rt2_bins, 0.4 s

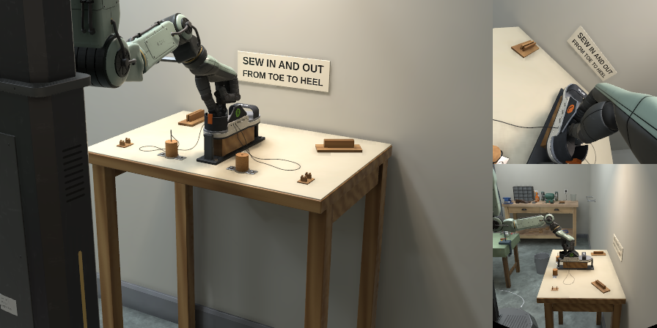R 543 46 909, 1 -21 -98, 99 -9 3, 0, tips 19 48 149, 22 66 151, 8 52 86, -13 48 77. Base. Camera -889 -977 1380, 79 52 -33, 55 -83 1

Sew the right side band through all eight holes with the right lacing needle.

0 129 130 131 136 128 123 254 128 128 128 128 128 128 128 128 128 128 128 128 128 128 128
